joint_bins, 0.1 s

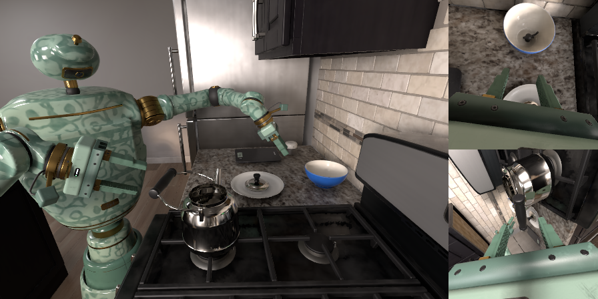R joints 61 29 -39 122 -135 81 79, 475 -1 1142, 35 82 -46, -30 -37 -88, 55. L joints 131 81 -123 104 -140 84 37, 514 539 1055, 47 33 -82, 57 -82 0, 51. Torso joints 322. Camera 919 -151 1362, -68 64 -36, 70 72 -5

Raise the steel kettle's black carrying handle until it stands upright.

128 126 128 127 124 129 136 128 128 128 128 128 128 128 128 119 128
